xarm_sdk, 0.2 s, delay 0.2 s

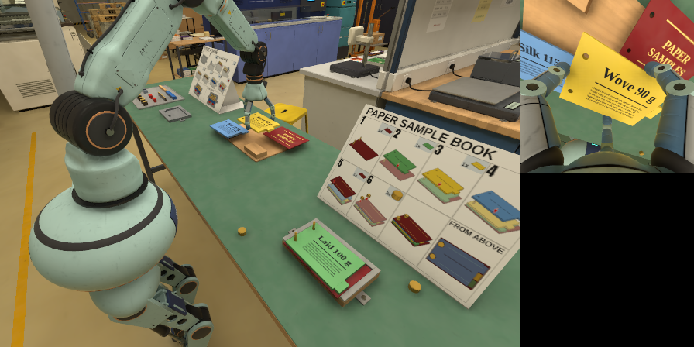R 501 255 102, 0 2 -100, 13 -99 -2, 116, tips 0 -65 147, 57 33 147, -58 33 147. Base. Camera 66 -624 527, 37 73 -58, 88 -47 -2
arm.set_servo_cartesian([500.7, 255.2, 101.7, -178.7, -0.3, 7.6])
arm.set_gripper_position(693)
arm.move_thumb(0.0, -65.4, 147.3)
arm.move_index(57.3, 33.0, 147.3)
arm.move_middle(-57.7, 32.9, 146.8)
base.move(0.0, 0.0, 0.0)

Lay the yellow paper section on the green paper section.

arm.set_servo_cartesian([463.6, 158.1, 102.4, -179.1, 0.1, 7.6])
arm.set_gripper_position(603)
arm.move_thumb(0.0, -59.0, 148.0)
arm.move_index(43.6, 28.2, 148.3)
arm.move_middle(-41.9, 26.8, 147.8)
base.move(-0.1, 0.0, 0.0)
